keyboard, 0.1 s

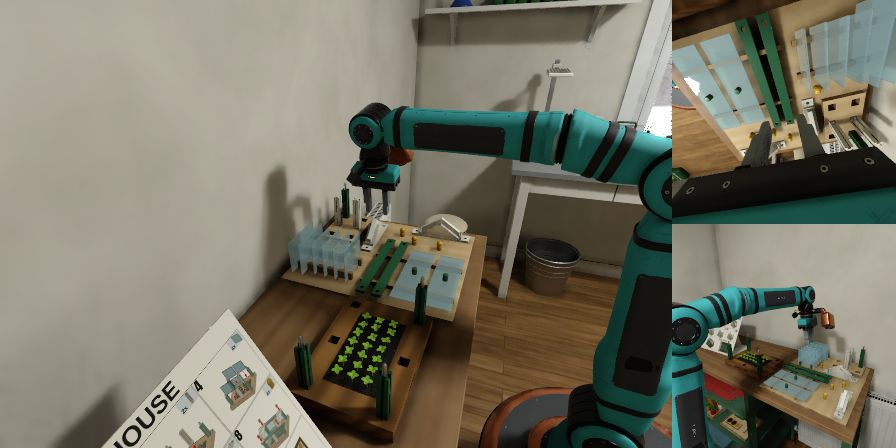R 89 427 878, 8 98 16, -90 1 43, 35. Camera 620, -2 47 88, 100 4 0

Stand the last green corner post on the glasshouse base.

> a6 w22 k1
